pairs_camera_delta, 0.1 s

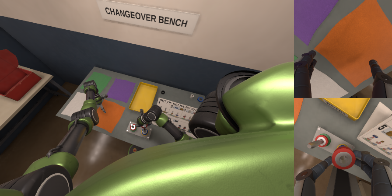R -24 206 761, 1 45 89, 96 -25 12, 47, tips 0 -32 145, 12 33 147, -12 32 146. L -416 66 935, 0 47 88, 37 82 -44, 126, tips 0 75 145, 12 -74 147, -12 -74 147. Base. Head -22 62. Camera 941, 0 -47 -88

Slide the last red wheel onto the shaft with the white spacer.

R: position x=+3 y=+30 z=-7 rotation rx=-0.4 ry=-0.2 rz=+0.0 grip=-14 thumb thumb_x=+0 thumb_y=+13 thumb_z=-3 index index_x=+0 index_y=-12 index_z=-2 middle middle_x=+0 middle_y=-10 middle_z=-2 | L: position x=+0 y=+0 z=+0 | base forward=+0 left=+0 turn_left=+0.0
